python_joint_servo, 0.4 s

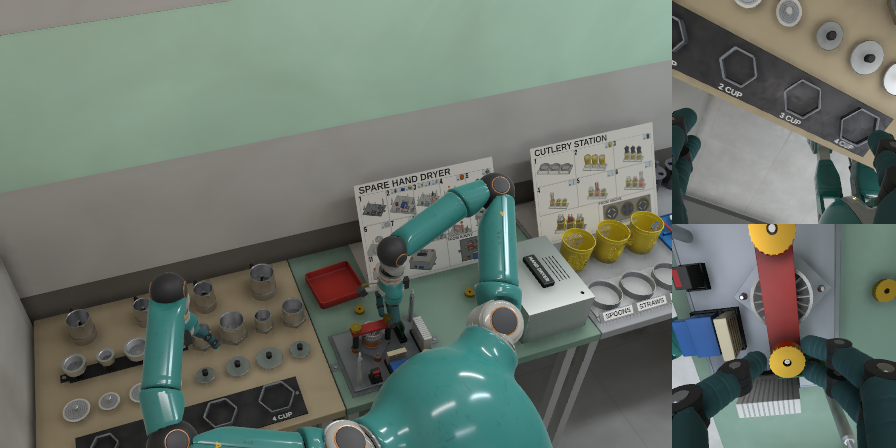R joints 144 78 -96 137 117 -78 111, 332 -157 976, 0 -1 -100, 89 -46 0, 26, tips 0 -22 145, 12 21 147, -12 22 147. L joints 125 86 -70 94 -70 110 -50, 484 328 1085, 0 0 -100, 0 -100 0, 126, tips 0 75 145, 12 -74 147, -12 -74 147. Torso joints 395. Base. Camera -430 704 2346, 55 -49 -68, -68 -74 -1
right.servo_j([2.518, 1.361, -1.672, 2.394, 2.039, -1.364, 1.930])
right.gripper.move(0.026)
right.move_thumb(0.000, -0.022, 0.145)
right.move_index(0.012, 0.021, 0.147)
right.move_middle(-0.012, 0.022, 0.147)
left.servo_j([2.178, 1.507, -1.229, 1.643, -1.216, 1.912, -0.868])
left.gripper.move(0.126)
left.move_thumb(0.000, 0.075, 0.145)
left.move_index(0.012, -0.074, 0.147)
left.move_middle(-0.012, -0.074, 0.147)
torso.move(0.395)
base.move(0.000, 0.000, 0.000)

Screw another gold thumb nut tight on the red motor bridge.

right.servo_j([2.444, 1.366, -1.583, 2.395, 2.027, -1.407, 1.056])
right.gripper.move(0.028)
right.move_thumb(0.000, -0.023, 0.145)
right.move_index(0.012, 0.022, 0.146)
